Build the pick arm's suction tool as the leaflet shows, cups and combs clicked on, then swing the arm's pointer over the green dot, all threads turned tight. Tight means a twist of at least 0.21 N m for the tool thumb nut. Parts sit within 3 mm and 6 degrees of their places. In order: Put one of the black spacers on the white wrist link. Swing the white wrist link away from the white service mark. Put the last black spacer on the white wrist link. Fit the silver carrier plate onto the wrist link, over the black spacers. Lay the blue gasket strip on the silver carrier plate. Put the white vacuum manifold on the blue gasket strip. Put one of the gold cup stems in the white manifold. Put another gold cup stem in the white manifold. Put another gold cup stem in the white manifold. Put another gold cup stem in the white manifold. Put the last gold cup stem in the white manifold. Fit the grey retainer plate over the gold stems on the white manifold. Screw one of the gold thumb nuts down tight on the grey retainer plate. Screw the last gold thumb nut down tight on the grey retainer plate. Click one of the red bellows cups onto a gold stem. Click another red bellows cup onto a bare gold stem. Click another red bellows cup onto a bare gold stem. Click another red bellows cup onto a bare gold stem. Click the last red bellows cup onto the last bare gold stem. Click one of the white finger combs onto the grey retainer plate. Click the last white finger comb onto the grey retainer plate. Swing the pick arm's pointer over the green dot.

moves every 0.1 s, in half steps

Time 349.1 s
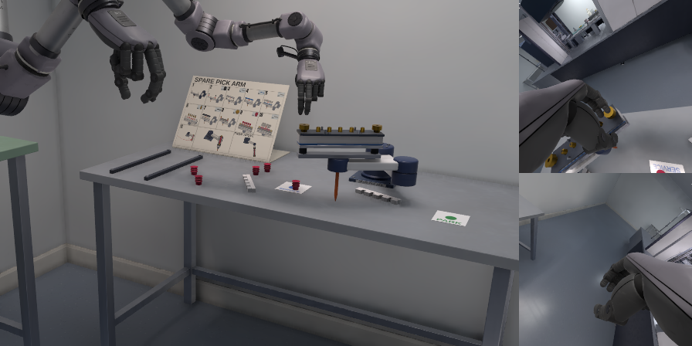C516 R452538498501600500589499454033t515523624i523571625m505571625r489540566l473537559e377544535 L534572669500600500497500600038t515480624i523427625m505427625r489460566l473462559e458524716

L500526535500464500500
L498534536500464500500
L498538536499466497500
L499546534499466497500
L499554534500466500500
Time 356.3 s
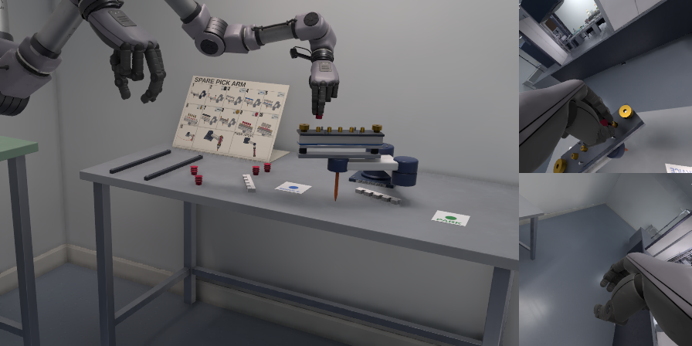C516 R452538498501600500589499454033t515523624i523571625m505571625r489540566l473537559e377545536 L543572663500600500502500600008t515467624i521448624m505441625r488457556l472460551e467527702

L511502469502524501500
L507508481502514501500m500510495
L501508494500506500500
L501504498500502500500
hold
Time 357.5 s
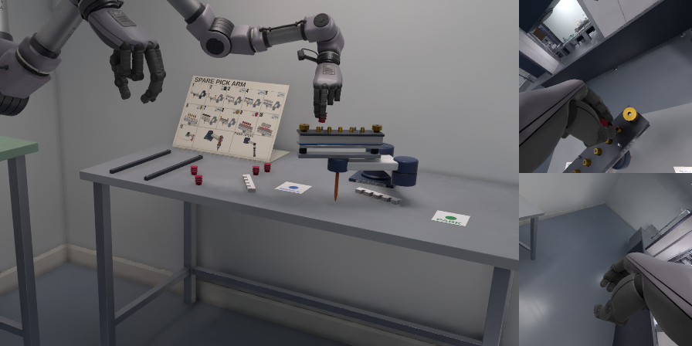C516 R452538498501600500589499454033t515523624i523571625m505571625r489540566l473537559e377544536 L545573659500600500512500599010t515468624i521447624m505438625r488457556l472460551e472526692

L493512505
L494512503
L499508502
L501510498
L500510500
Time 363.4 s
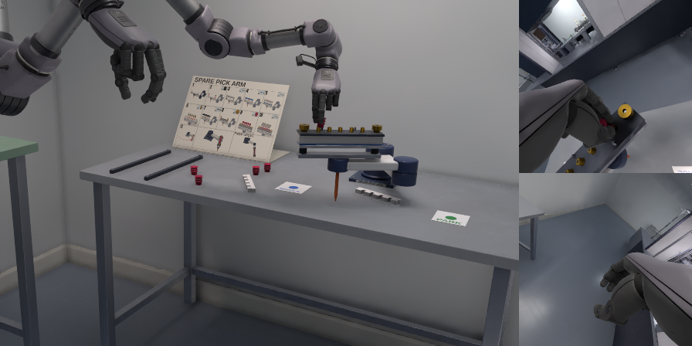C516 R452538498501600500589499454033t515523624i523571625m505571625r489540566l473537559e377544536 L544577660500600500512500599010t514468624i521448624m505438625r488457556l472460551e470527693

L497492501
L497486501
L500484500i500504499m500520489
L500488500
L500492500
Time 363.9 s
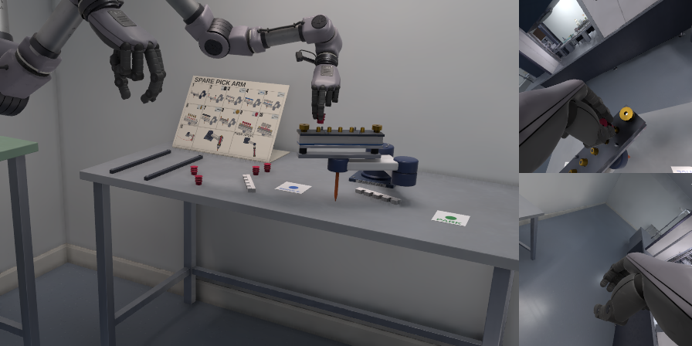C516 R452538498501600500589499454033t515523624i523571625m505571625r489540566l473537559e377544535 L544574660500600500511500599010t514468624i521448625m505438625r488457556l472460551e470527694

L500494500
hold
L500498500
hold
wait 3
L502508501
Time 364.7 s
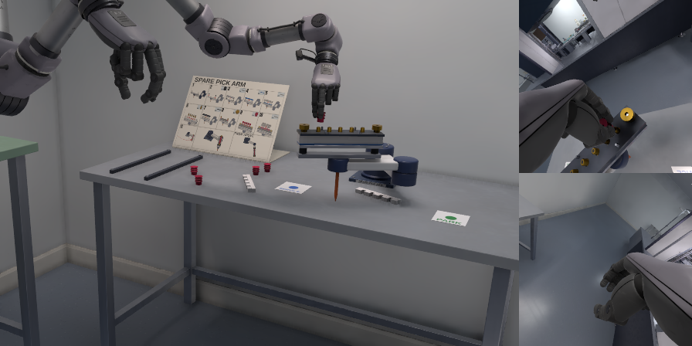C516 R452538498501600500589499454033t515523624i523571625m505571625r489540566l473537559e377544536 L544573660500600500511500599010t514468624i521448625m505438625r488457556l472460551e470527694

L502516501
L501516498
L500514500
L500512500
L500510500
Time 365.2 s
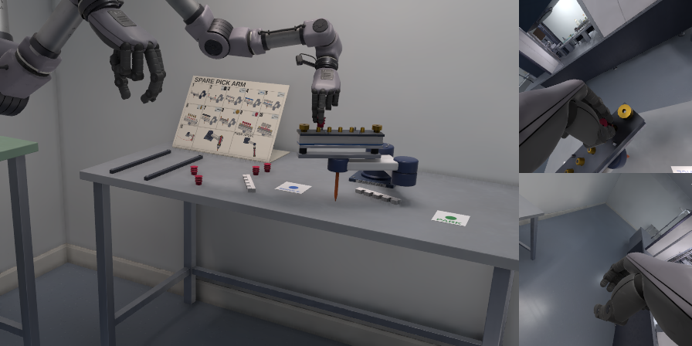C516 R452538498501600500589499454033t515523624i523571625m505571625r489540566l473537559e377544536 L544577660500600500511500599010t514468624i521448625m505438625r488457556l472460551e471527693

L500508500
hold
hold
L497500501
L497492501
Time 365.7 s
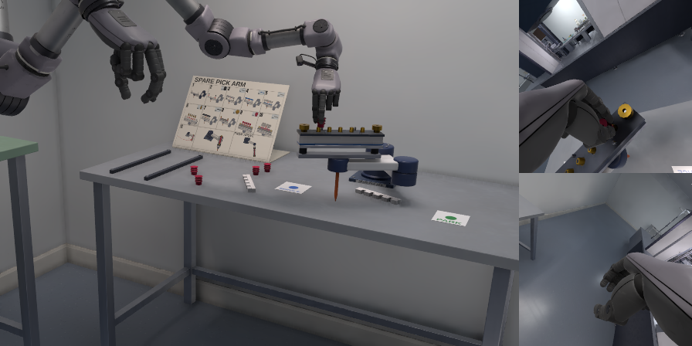C516 R452538498501600500589499454033t515523624i523571625m505571625r489540566l473537559e377544536 L544577660500600500511500599010t514468624i521448625m505438624r488457556l472460551e471527693

L498486499
L501482498
L500488500
L500492500
L500494500
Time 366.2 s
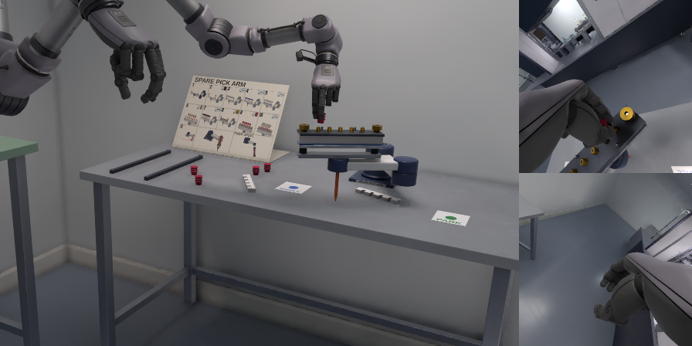C516 R452538498501600500589499454033t515523624i523571625m505571625r489540566l473537559e377544535 L544574660500600500511500599010t514468624i521448625m505438625r488457556l472460551e471527694

hold
hold
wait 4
L496504500
L492510498
L494512499
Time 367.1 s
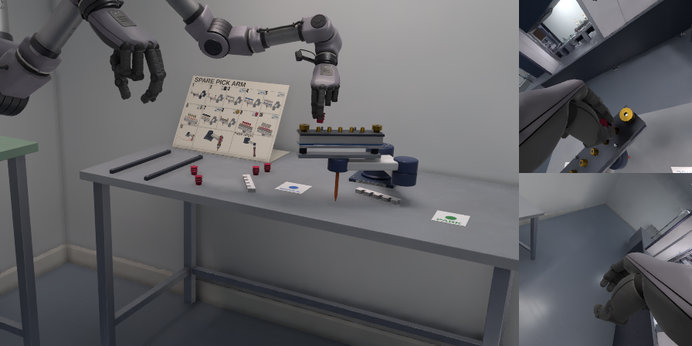C516 R452538498501600500589499454033t515523624i523571625m505571625r489540566l473537559e377544535 L543574660500600500512500599010t514468624i521448625m505438625r488457556l472460551e470527694

L498510499
L500510500
L500512500
L500512500
L500510500t502473489m500521489
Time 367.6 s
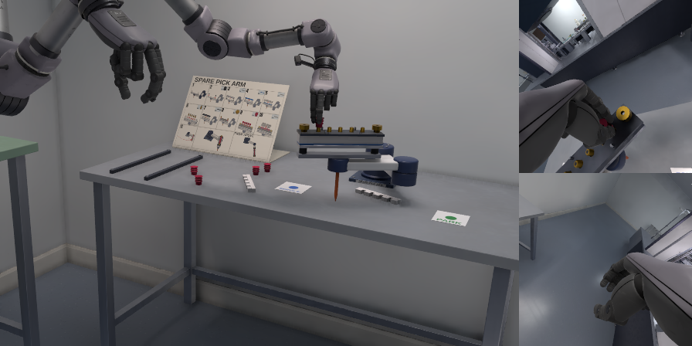C516 R452538498501600500589499454033t515523624i523571625m505571625r489540566l473537559e377544536 L543577659500600500512500599010t514468624i521448625m505438625r488457556l472460551e470528693

L500506500
hold
hold
L500508500
L500514500
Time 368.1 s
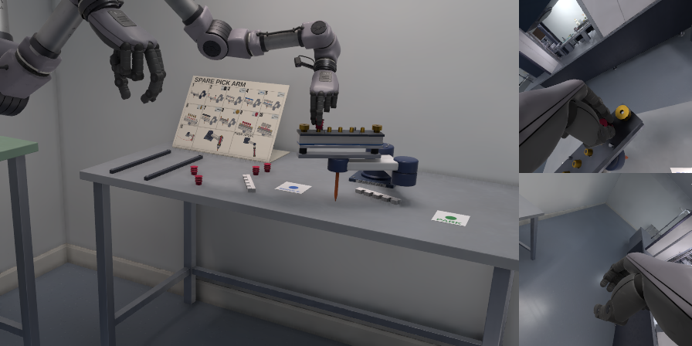C516 R452538498501600500589499454033t515523624i523571625m505571625r489540566l473537559e377544536 L543579660500600500511500599010t514468624i521448625m505438625r488457556l472460551e470528693

L500516500
L500516500
L500520500
L499522502
L496522502t503474490i499511495m500515495
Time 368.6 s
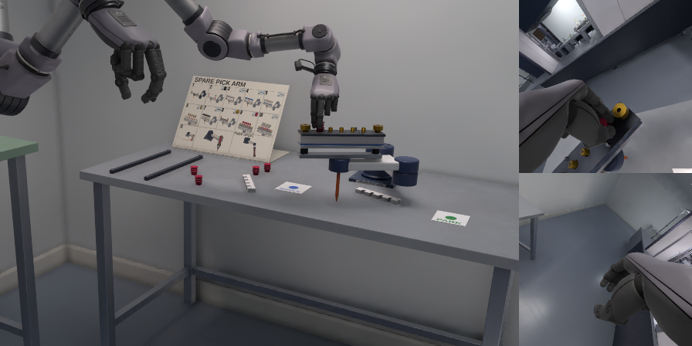C516 R452538498501600500589499454033t515523624i523571625m505571625r489540566l473537559e377544536 L543580659500600500512500599009t515468624i521448625m505438624r488457556l472460551e470528692

hold
hold
L495512504
L495502504
L495496504
L496492502i500506497m500518493
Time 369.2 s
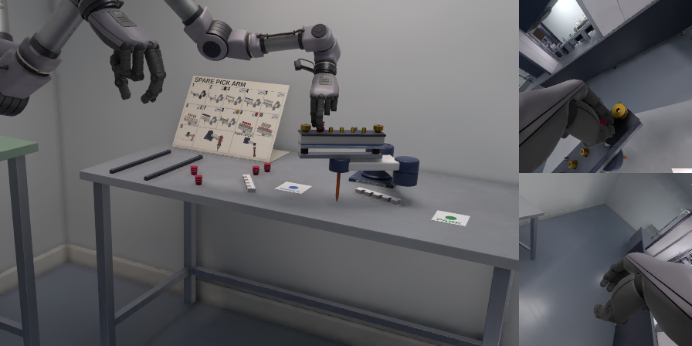C516 R452538498501600500589499454033t515523624i523571625m505571625r489540566l473537559e377545535 L543580659500600500512500599006t515466623i520453623m505436626r488457556l472460551e469529692

L498492503t503474490m500520492
L501494503t502478491i499507497
Lm500520491
Lt502479491i499509496
Lt502478491m500521490
Li499509496
Lt501483493i499507497m500516493
Lt500494498i500502499m500505498
Lt500500499i500499500m500499500
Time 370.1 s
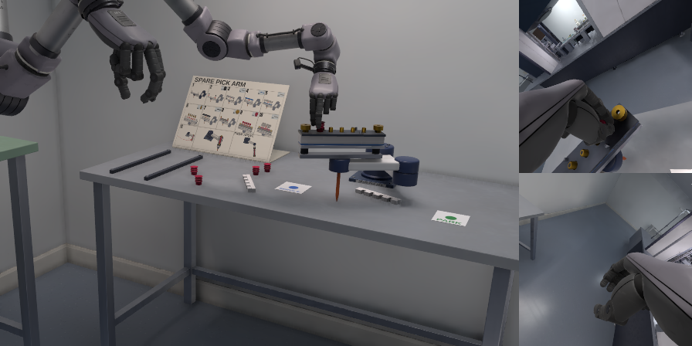C516 R452538498501600500589499454033t515523624i523571625m505571625r489540566l473537559e377544535 L542579659499600500512500599003t516464623i520453623m505437627r488457556l472460551e469528692

Lt500500499i500499500
Lt500501500i500499500m500500499
Li500499500m500500499
Lt500503500i500497500m500499499
Lt500507500i501490501m500496499r500501503l500501502
Lt499512501i502483502m500493499r500501505l500501504
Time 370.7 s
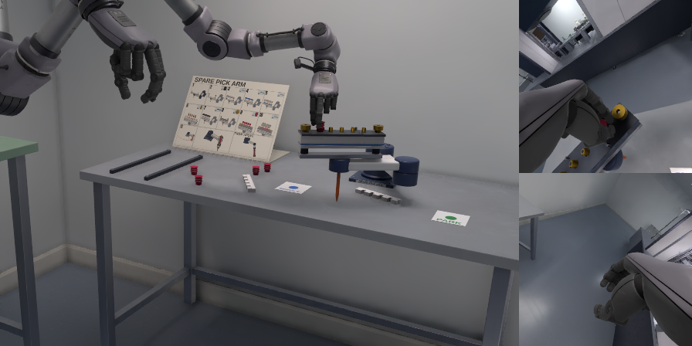C516 R452538498501600500589499454033t515523624i523571625m505571625r489540566l473537559e377544536 L543579660500600500511500599009t516466623i521450623m505434627r488457556l472460551e469528693

Li502483502m500493499r500501505l500501504
Lt500505501i501488501m500497499r500501505l500501505
Lm500501499r500501505l500501504
Lm500502500r500501504l500501503
L505500499i500499500
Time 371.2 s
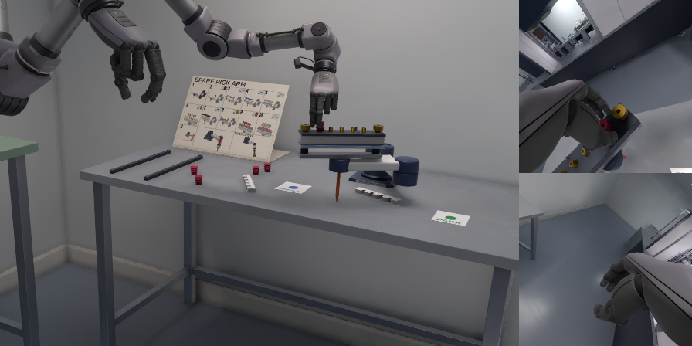C516 R452538498501600500589499454033t515523624i523571625m505571625r489540566l473537559e377544536 L543579660500600500511500599032t515477624i523430625m505429625r489459565l473462558e469528693

L509500496r500501501l500500501
L510500494
L507500495
hold
L502502501
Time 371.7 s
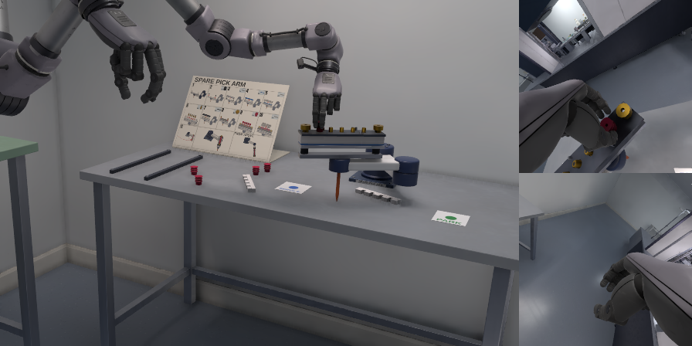C516 R452538498501600500589499454033t515523624i523571625m505571625r489540566l473537559e377544536 L545579659500600500511500599032t515476624i523430625m505429625r489460566l473462559e471527690

hold
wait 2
L502500501
Lt500498500i500501500m500502500
L502500501t500495500i500505500m500505500
Lm500505500
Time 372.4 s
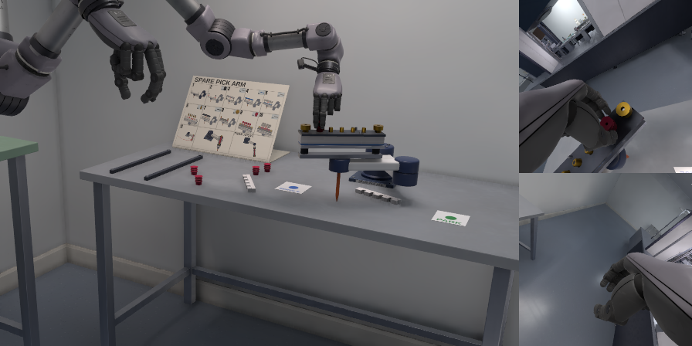C516 R452538498501600500589499454033t515523624i523571625m505571625r489540566l473537559e377544536 L545579659500600500512500599030t515475624i523430625m505430625r489460566l473462559e472527690

Lt500496500i500505500m500505500
Lt500496500i500505500m500505500
Lt500496500i500505500m500505500
Lt500501500i500505500m500500499
Lt500494498i500502499m500503498
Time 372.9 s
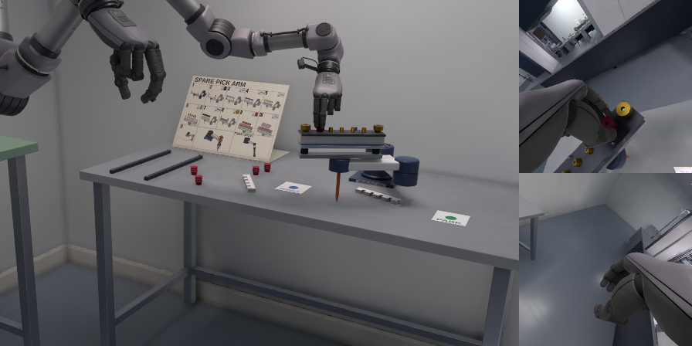C516 R452538498501600500589499454033t515523624i523571625m505571625r489540566l473537559e377544536 L545579659500600500511500599020t515472625i522438626m505437626r489460566l473462559e472527690

Lt501482495i500506498m500508497r500499498l500500498
Lt502477493i499508497m500510497r500500497
Lt502480493r500500497l500500497
Li499510497m500511496r500500497
Lt502481494r500500497l500500498
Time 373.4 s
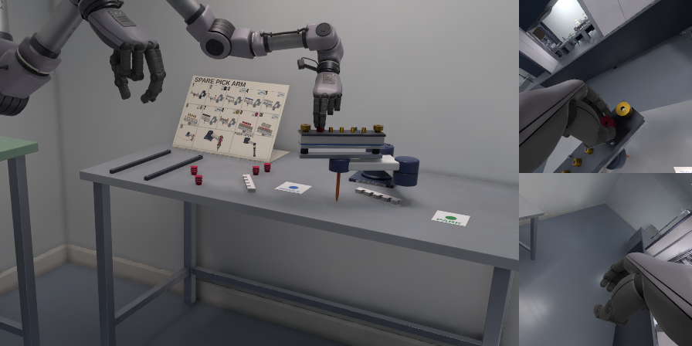C516 R452538498501600500589499454033t515523624i523571625m505571625r489540566l473537559e377544536 L545579659500600500511500599016t515469624i522438625m505437625r489460562l473462556e472527690

Lr500500497l500500498
hold
Lr500499497l500499498
L500502500
L500504500r500499498l500499498
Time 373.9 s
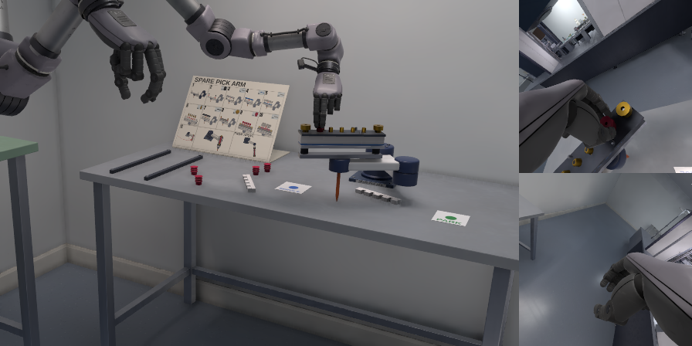C516 R452538498501600500589499454033t515523624i523571625m505571625r489540566l473537559e377544536 L545579659500600500512500599016t515469624i522439625m505437625r488459557l473461553e472527690

L500510500
L500516500t502478492i499510496m500512495r500499499l500499498
L499520502t502475491i499512496m500513495
L497524501t502473489i499513495m500514494r500499499l500499499
hold
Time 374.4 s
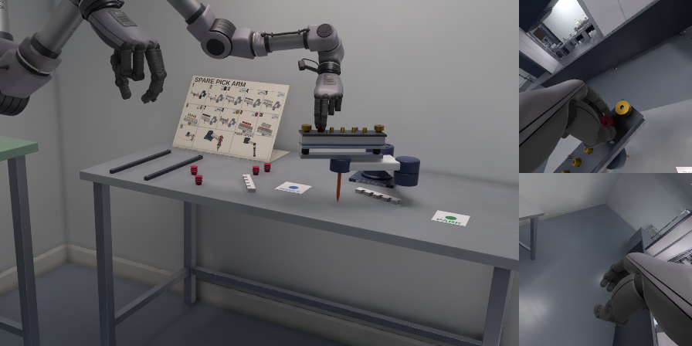C516 R452538498501600500589499454033t515523624i523571625m505571625r489540566l473537559e377544536 L546580659500600500512500599016t516469624i522439625m505437625r488458556l472460551e472527689

hold
L494522503
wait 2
L494514503
L494504503
L494498503
L496494502
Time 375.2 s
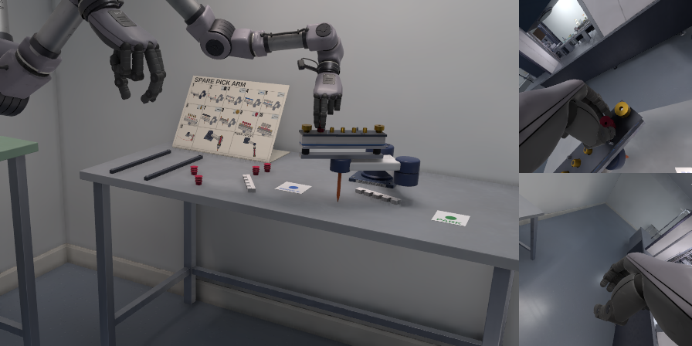C516 R452538498501600500589500454033t515523624i523571625m505571625r489540566l473537559e377545535 L545580659500600500512500599016t515469624i522439625m505437625r488457556l472460551e472527690

L499494502
L501494503
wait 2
L502496501t504473490
L502498501t503479493i499510497m500511495
Lt501493498i500503499m500504499
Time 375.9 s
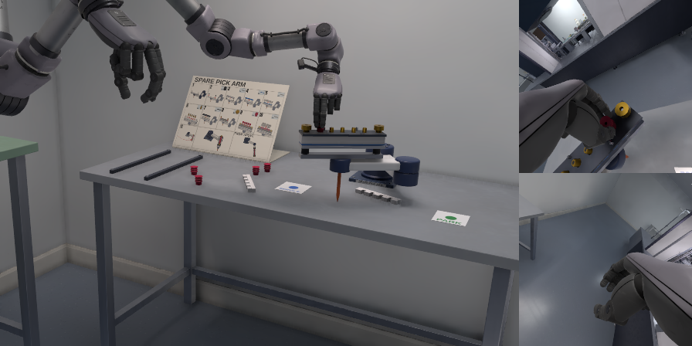C516 R452538498501600500589499454033t515523624i523571625m505571625r489540566l473537559e377544535 L545579659500600500512500599016t515469624i522439625m505437625r488457556l472460551e472527690

Lt500501500i500499500m500499500
hold
hold
Lt500500499i500499500m500499500
Lt500503500i500497500m500497500
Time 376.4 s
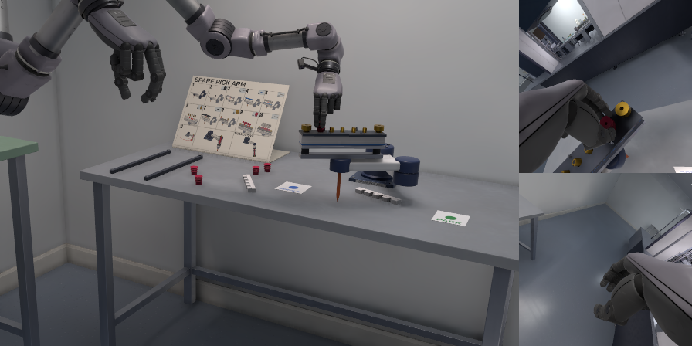C516 R452538498501600500589499454033t515523624i523571625m505571625r489540566l473537559e377544535 L545579659500600500511500599021t515471624i522436625m505434626r488457556l472460551e472527690

Lt500506500i501494500m500495500r500501503l500501502
Lt500505500r500502506l500501504
Lt500502500m500499499r500503507l500501504
L500498500r500501506l500501505
L500486500m500501500r500500504l500501504
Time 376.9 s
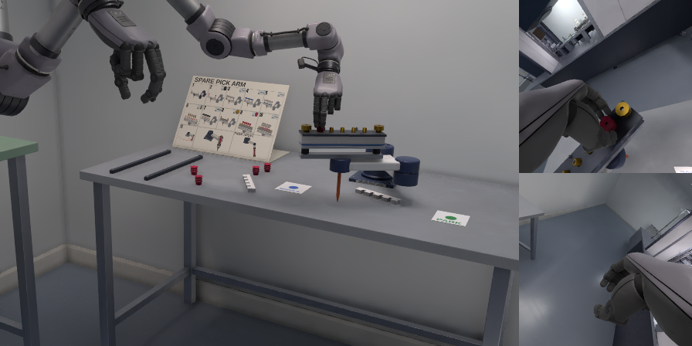C516 R452538498501600500589499454033t515523624i523571625m505571625r489540566l473537559e377544536 L545579659500600500511500599030t515476624i522431625m505431625r489460564l473461557e472527690

L499472502l500501503
L498470503500496500500l500501502
L496476507500490500500t500502500i500497500m500497500r500500501
L488484516500478500500t500504500i500496500m500496500
L484488528500464500500
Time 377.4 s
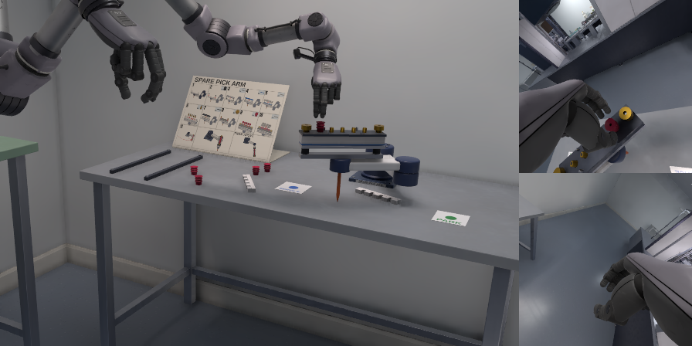C516 R452538498501600500589499454033t515523624i523571625m505571625r489540566l473537559e377544535 L544572662500600501499499600035t515478624i523428625m505428625r489460566l473463559e469527697

L477498540500450500500m500498500
L473508547498438499500
L470514547497434501500
L469518549497432501500
L470520547498434499500
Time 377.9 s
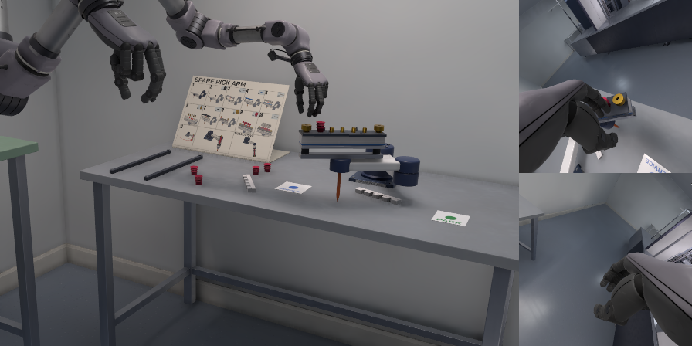C516 R452538498501600500589500454033t515523624i523571625m505571625r489540566l473537559e377544535 L536575674499600500443500582038t515480624i523427625m505427625r489460566l473463559e450524722

L470524547500434500500
L469526549500432500500
L470528547498432499500
L469530549499432497500
L470532547500434500500
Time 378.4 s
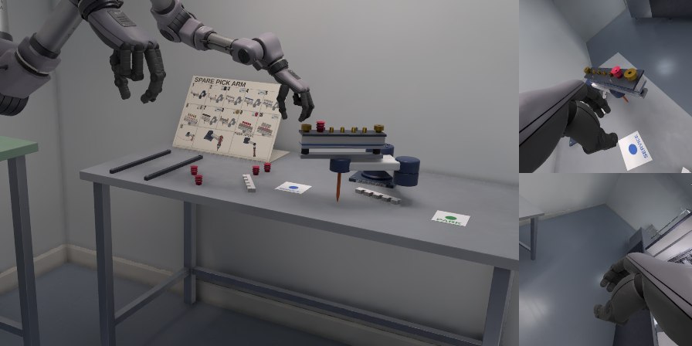C516 R452538498501600500589499454033t515523624i523571625m505571625r489540566l473537559e377544535 L528582687500600499406500533038t515480624i523427625m505427625r489460566l473463559e434520733

L472534548500432500500
L472534548502432501500
L470536552502430501500
L471538550502432501500
L470540552502432501500
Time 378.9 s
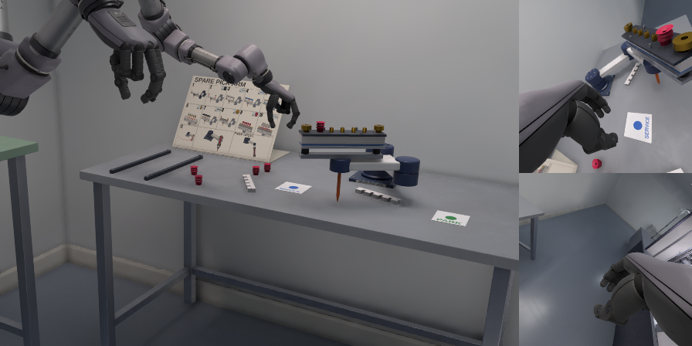C516 R452538498501600500589499454033t515523624i523571625m505571625r489540566l473537559e377544535 L520591700500600499404500471038t515480624i523427625m505427625r489460566l473463559e423527729

L470542552502430501500
L471542550502430501500
L472542548502432501500
L471546550502432501500
L468548551502432501500
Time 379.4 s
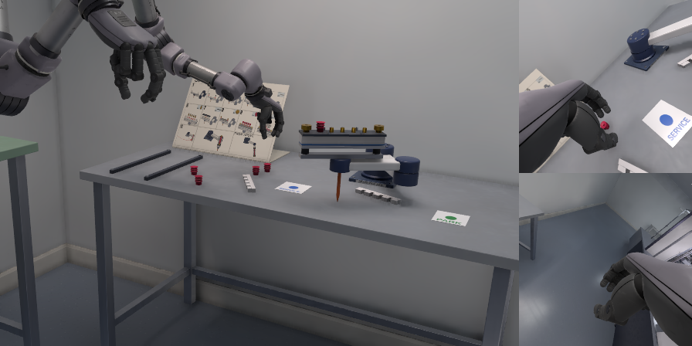C516 R452538498501600500589499454033t515523624i523571625m505571625r489540566l473537559e377544536 L512601712501600499435500424038t515480624i523427625m505427625r489460566l473463559e419535720

L469550549501432503500
L470554547501432503500
L471560546501432503500
L472564544501436503500
L478560534502450501500
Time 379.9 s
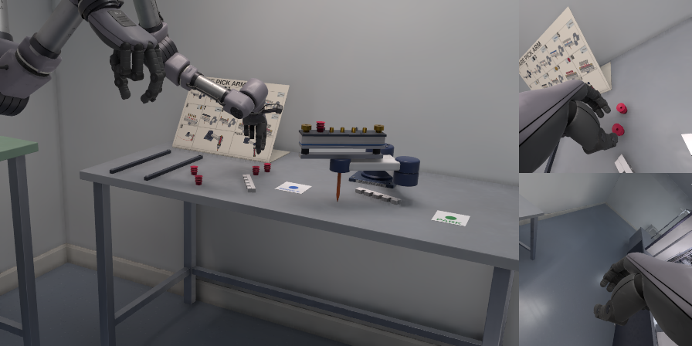C516 R452538498501600500589499454033t515523624i523571625m505571625r489540566l473537559e377545536 L504616725500600499491499400038t515480624i523427625m505427625r489460566l473463559e425540711

L486548520502468501500
L493530508
L498514503500496500500
hold
hold
L501500498
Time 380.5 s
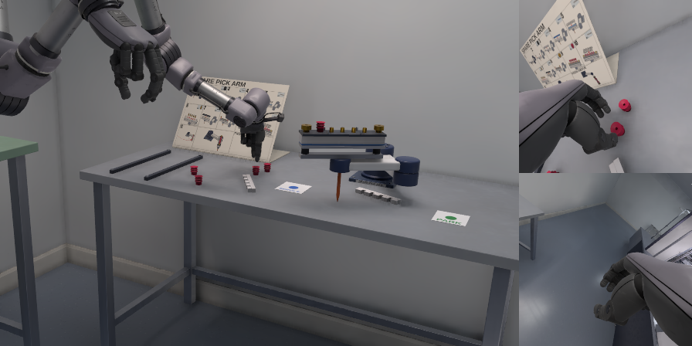C516 R452538498501600500589499454033t515523624i523571625m505571625r489540566l473537559e377544536 L502623728501600500506500400038t515480624i523427625m505427625r489460566l473463559e428542707

hold
hold
L500512500
L500524500
L498534499501500503500
L497536501
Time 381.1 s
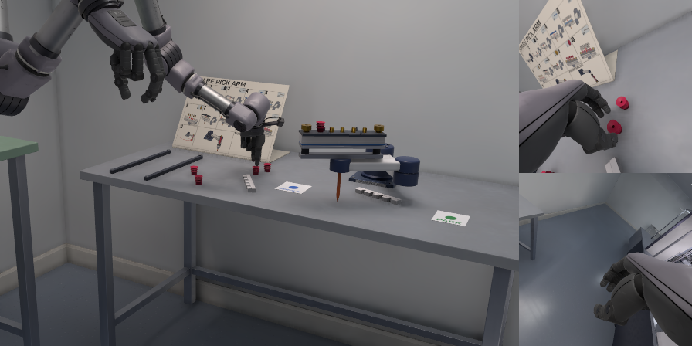C516 R452538498501600500589499454033t515523624i523571625m505571625r489540566l473537559e377544536 L502628728499600500506500400038t515480624i523427625m505427625r489460566l473463559e430544703

L500530500
L500522500
L500512500
L500504500
hold
L500500500t500499500i500501500m500502500
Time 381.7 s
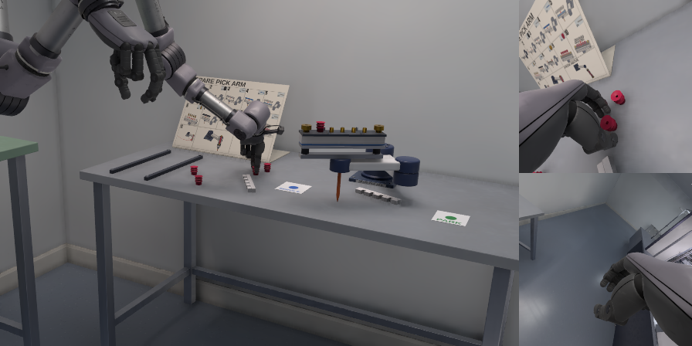C516 R452538498501600500589499454033t515523624i523571625m505571625r489540566l473537559e377544536 L502633728499600500506500400038t515480624i523427625m505427625r489460566l473463559e432545699

Lt500496500i500504500m500505500
Lm500505500
Lt500496500i500504500m500505500
Lt500497500i500504500m500505500
Lt500497500i500504500m500505500
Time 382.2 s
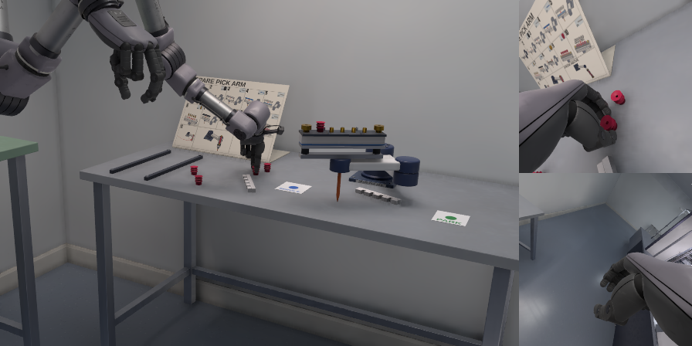C516 R452538498501600500589499454033t515523624i523571625m505571625r489540566l473537559e377544536 L502633728499600500506500400028t515475624i522431625m505433625r489460566l473463559e432545699

Lt500497500i500504500m500505500
Lt500497500i500504500m500505500
Lt500497500i500504500m500505500
Lt500501500i500505500m500500499
Li500505500m500499499
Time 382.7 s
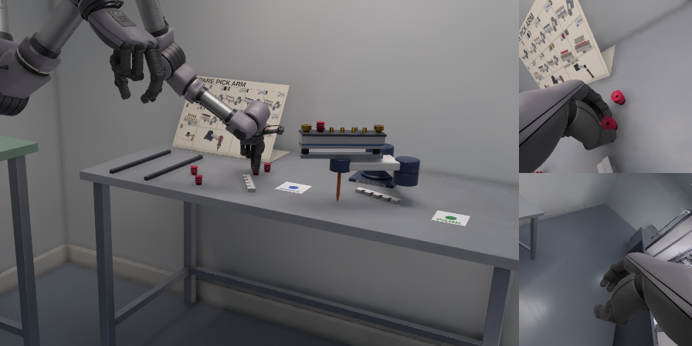C516 R452538498501600500589499454033t515523624i523571625m505571625r489540566l473537559e377544536 L502633728499600500506500400020t515473624i522437625m505439626r489460566l473463559e432545699

Lt501490498i500504499m500506498r500500499l500500499
Lt502479494i500506497m500510496r500500497l500500497
Lt502485497i500504498m500507498
Lt501485496i500506498m500508497r500500497l500500497
Lt501484495i499508497m500509496r500500497l500500498
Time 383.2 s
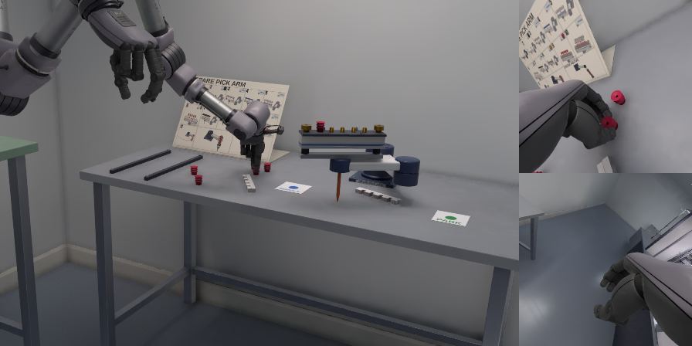C516 R452538498501600500589499454033t515523624i523571625m505571625r489540566l473537559e377544536 L502633728499600500506500400015t515470624i522439625m505440625r489460563l473463556e432545699

Lt501483495i499509497m500510496l500500498
Lt501482494i499509497m500511496r500500497l500500498
Ll500499498
L500498500r500499497l500499498
L500488500
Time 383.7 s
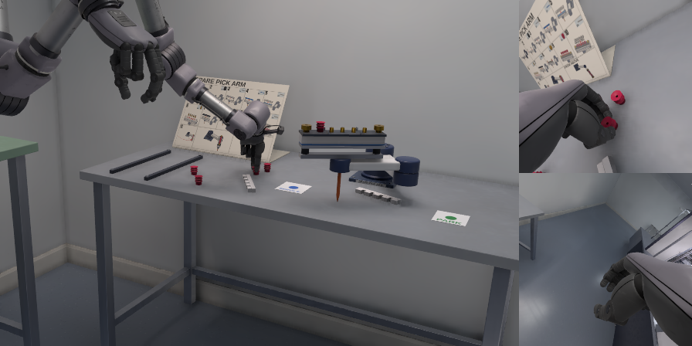C516 R452538498501600500589499454033t515523624i523571625m505571625r489540566l473537559e377544536 L502633728499600500506500400013t515469624i522440625m505442625r489460559l473462553e432545699

L500476500
L500468500r500499498l500499499
L506460494
L520446474500502500500t501482494i499508497m500510495r500499499l500499499
L533434455500504500500t501481493i499509497m500511494r500499500l500499499
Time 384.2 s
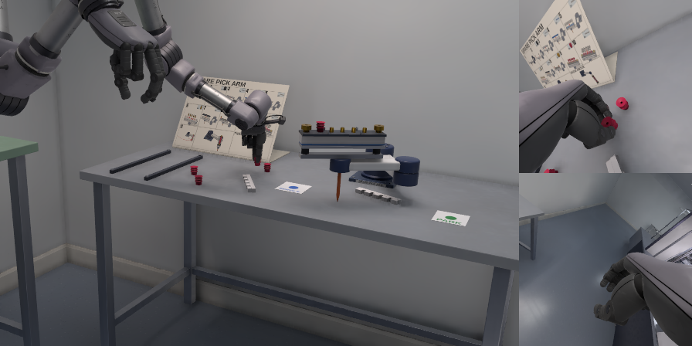C516 R452538498501600500589500454033t515523624i523571625m505571625r489540566l473537559e377544535 L504623726500600500505500400012t515468623i522440624m505442625r488458556l472461552e429543704

L543430442500504500500t501478492i499510496m500512493
L548434438500504500500t502476491i499512496m500513493
L549436436500504500500i499511496
L548436433500506500500
L548438433499506502500t502476491
